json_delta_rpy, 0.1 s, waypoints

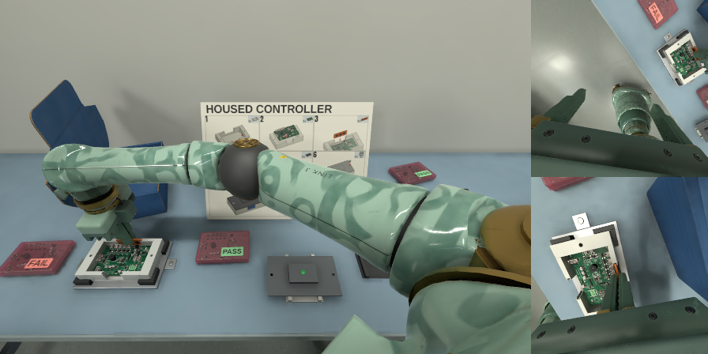R 588 4 45, 0 0 -100, 78 -63 0, 2. L 456 242 242, 0 0 -100, 0 -100 0, 110. Base. Head -39 41. Camera 158 -53 496, 58 -47 -66, -63 -78 0

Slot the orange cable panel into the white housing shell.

{"right": {"position": {"x": 0.2, "y": 0.3, "z": -2.1}, "rotation": {"roll": 0.7, "pitch": -0.6, "yaw": -0.1}, "grip": 0.00}, "left": {"position": {"x": -0.7, "y": -0.1, "z": 0.1}}, "base": {"forward": 0.1, "left": -0.1, "turn_left": 0.0}, "head": {"pan": 0.9, "tilt": -0.3}}
